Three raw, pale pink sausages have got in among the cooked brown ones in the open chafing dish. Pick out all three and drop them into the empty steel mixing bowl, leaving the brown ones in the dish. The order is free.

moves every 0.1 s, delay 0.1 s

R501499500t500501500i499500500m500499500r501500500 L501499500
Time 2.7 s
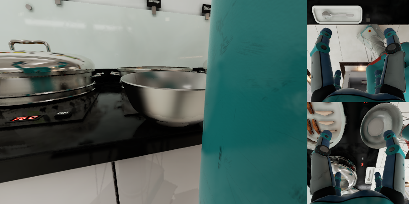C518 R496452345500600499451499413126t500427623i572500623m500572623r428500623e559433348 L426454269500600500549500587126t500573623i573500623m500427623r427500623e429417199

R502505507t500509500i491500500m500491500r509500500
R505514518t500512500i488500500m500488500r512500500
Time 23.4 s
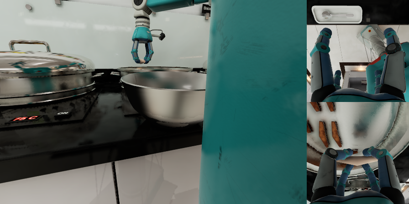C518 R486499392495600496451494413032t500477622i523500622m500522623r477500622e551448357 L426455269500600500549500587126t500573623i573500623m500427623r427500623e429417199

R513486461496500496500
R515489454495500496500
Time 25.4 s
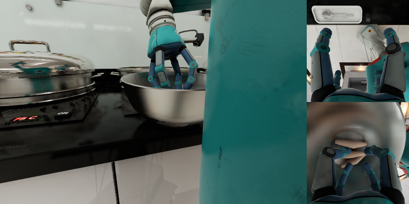C518 R510514317519592467448480417043t500471622i528500622m500527623r472500622e569451353 L426454269500600500549500587126t500573623i573500623m500427623r427500623e429417199

Rm500503500
R500497500t500496500i505500500m500505500r495500500
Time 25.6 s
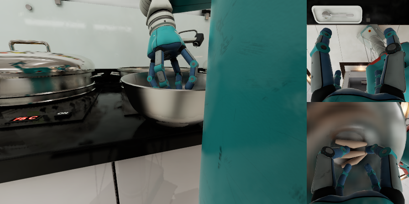C518 R510514317519592467448480417050t500468623i531500623m500531623r469500623e569451353 L426454269500600500549500587126t500573623i573500623m500427623r427500623e429417199

R499487502t500487500i513500500m500513500r487500500
R498475504t500484500i517500500m500516500r483500500
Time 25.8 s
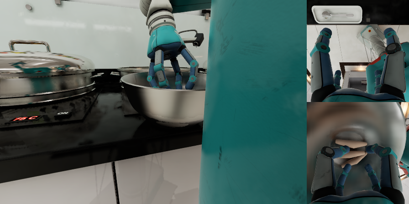C518 R510514317518592467448480417052t500467623i532500623m500533623r468500623e569451353 L426454269500600500549500587126t500573623i573500623m500427623r427500623e429417199

R497465506m500513500
R497457507
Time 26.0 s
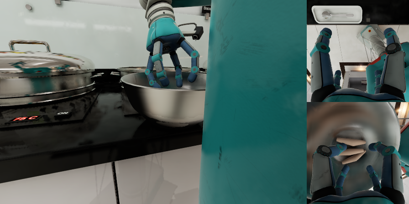C518 R509509318518593467449480417071t500457623i542500623m500542623r459500623e569450352 L426454269500600500549500587126t500573623i573500623m500427623r427500623e429417199

R496452508
R496450509
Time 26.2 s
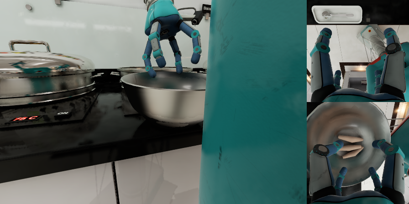C518 R507499318518593467448480417082t500452623i548500623m500548623r452500623e568449349 L424454268500600500550500586126t500573623i573500623m500427623r427500623e426416197

R496456507
R497466505
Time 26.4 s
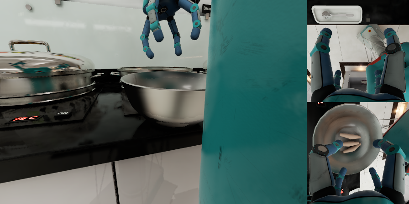C518 R506488320518593467448480417084t500451623i549500623m500549623r451500623e567448349 L424454268500600500550500586126t500573623i573500623m500427623r427500623e426416197

R499481503
R500493501
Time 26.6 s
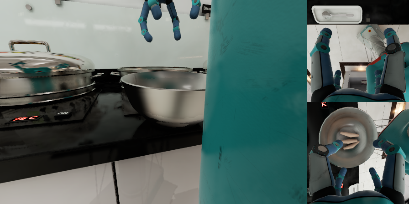C518 R507481323518593467449480417084t500451623i549500623m500549623r451500623e566447352 L426454269500600500549500587126t500573623i573500623m500427623r427500623e429417199

hold
hold
